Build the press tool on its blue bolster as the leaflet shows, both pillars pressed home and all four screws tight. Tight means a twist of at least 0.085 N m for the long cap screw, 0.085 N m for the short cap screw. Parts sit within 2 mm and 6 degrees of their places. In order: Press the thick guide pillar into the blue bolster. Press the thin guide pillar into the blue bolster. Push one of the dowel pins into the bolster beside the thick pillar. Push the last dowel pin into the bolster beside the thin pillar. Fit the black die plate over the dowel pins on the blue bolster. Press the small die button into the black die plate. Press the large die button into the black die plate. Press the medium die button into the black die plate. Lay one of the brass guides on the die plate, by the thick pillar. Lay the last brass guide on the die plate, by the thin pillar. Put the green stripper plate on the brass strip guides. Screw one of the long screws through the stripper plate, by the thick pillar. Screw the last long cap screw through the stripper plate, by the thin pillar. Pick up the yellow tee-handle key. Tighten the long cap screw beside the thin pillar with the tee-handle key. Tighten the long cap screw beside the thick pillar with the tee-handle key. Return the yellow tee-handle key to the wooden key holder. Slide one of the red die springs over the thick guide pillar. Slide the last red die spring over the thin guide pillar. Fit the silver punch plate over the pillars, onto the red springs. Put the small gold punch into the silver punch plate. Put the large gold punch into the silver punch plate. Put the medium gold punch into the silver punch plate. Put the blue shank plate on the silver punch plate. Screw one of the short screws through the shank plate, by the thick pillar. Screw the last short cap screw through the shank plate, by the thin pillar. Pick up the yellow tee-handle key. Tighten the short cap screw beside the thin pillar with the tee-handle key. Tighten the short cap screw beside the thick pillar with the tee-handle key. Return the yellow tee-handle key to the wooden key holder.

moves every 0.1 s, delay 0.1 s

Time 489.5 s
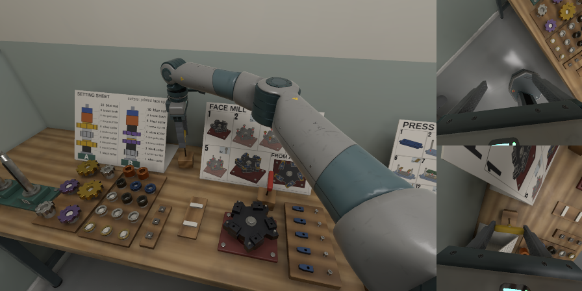C537 R463619411500600500501500400077e531554360 L371577265500600499568500573128e334542196

R501505499
R501505499
R501506499
R501506499
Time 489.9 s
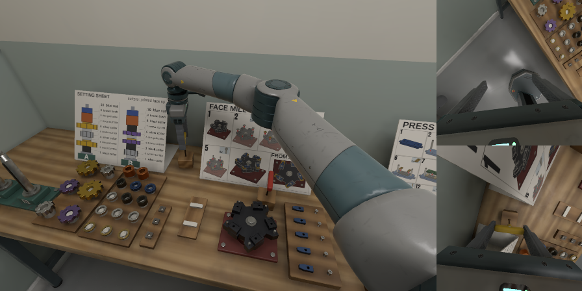C537 R462622411500600500501500400077e531555360 L371577265500600499568500573128e335542196

R502505499
R502505499
R502505499
R501505499
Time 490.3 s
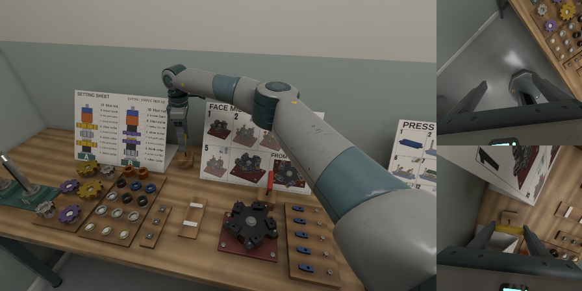C537 R463624411500600500501500400077e532556360 L371577265500600499568500573128e334542196

hold
hold
hold
R502499499499500500513
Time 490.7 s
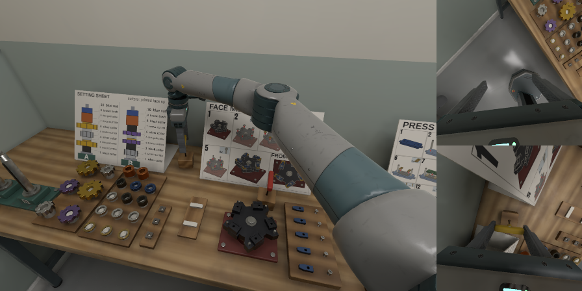C537 R462625411500600500501500400077e531557360 L371577265500600499568500573128e335542196

hold
hold
R501499499
R501497499
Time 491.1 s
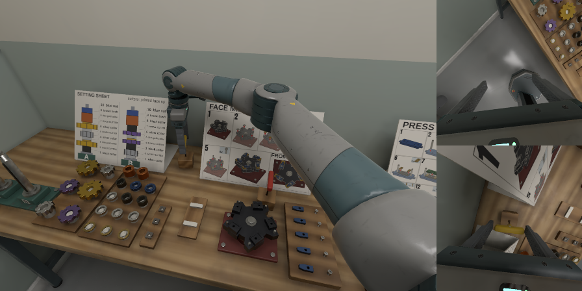C537 R463625411500600499501499400090e531557360 L371577265500600499568500573128e335542196

R501489499
R501479499
R501469499
R503462498
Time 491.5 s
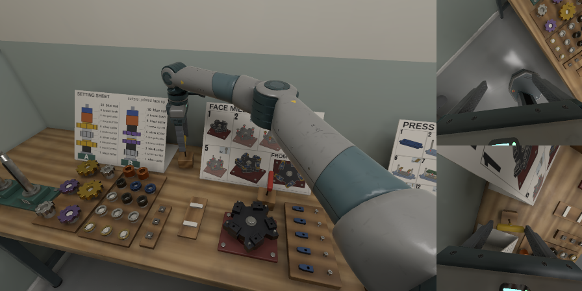C537 R462619411500600499501499400090e531554360 L371577265500600499568500573128e334542196

R508458489
R514459478
R521467465
R525476458500500500500
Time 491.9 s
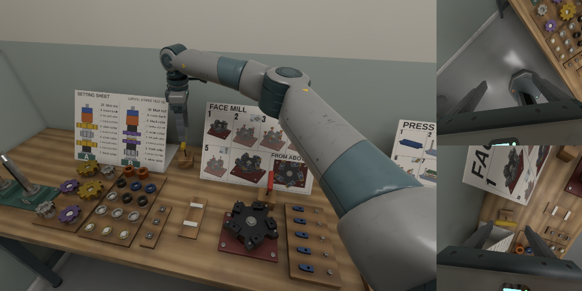C537 R466605405500600500501500400090e539546361 L371577265500600499568500573128e335542196

R526486457
R522491461
R515496474e519497500
hold
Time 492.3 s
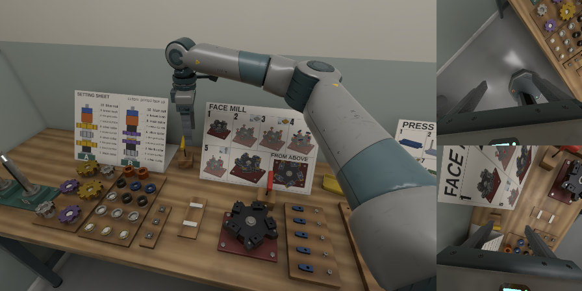C537 R473601392500600501501501400090e553544361 L371577265500600499568500573128e334542196

R503500496
hold
hold
hold
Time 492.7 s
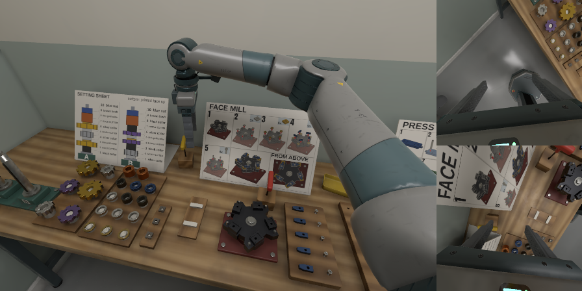C537 R474601391500600500501500400090e554544361 L371577265500600499568500573128e334542196

hold
hold
hold
hold
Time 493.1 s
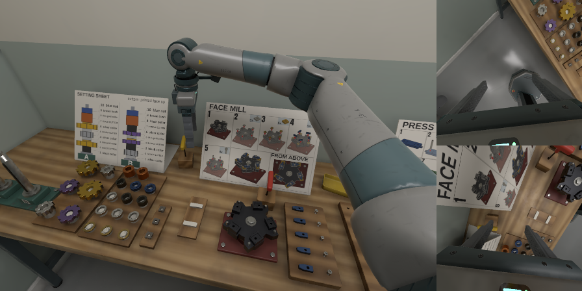C537 R474601391500600500501500400090e554544361 L371577265500600499568500573128e334542196

hold
hold
hold
hold
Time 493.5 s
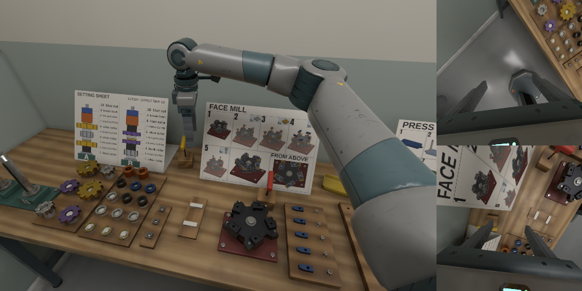C537 R474601391500600500501500400090e554544361 L371577265500600499568500573128e334542196

done
